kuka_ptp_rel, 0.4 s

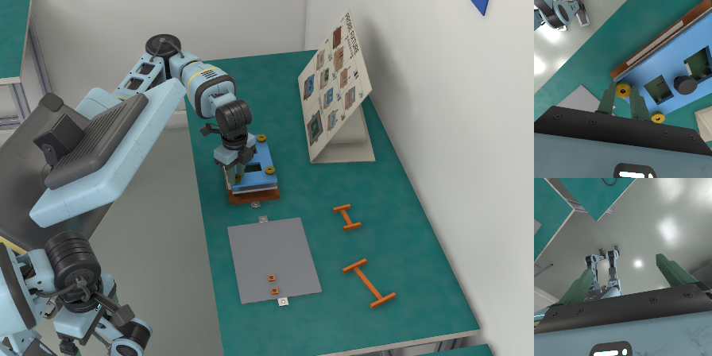R joints 29 131 37 121 142 -91 46, 328 -281 347, 0 0 -100, 0 -100 0, 110. L joints 90 96 -60 134 92 -88 -164, 331 416 87, 0 0 -100, 39 92 0, 25. Torso joints 361. Base. Camera 785 -789 1337, -21 68 -70, 96 29 0

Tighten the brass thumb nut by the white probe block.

R: PTP_REL {A1 -0.05, A2 0.05, A3 0.02, A4 -0.03, A5 0.01, A6 0.03, A7 -0.01}
L: PTP_REL {A1 -0.01, A2 0.03, A3 0.18, A4 -0.06, A5 0.15, A6 -0.11, A7 -0.16}
L: GRIP(36.0)
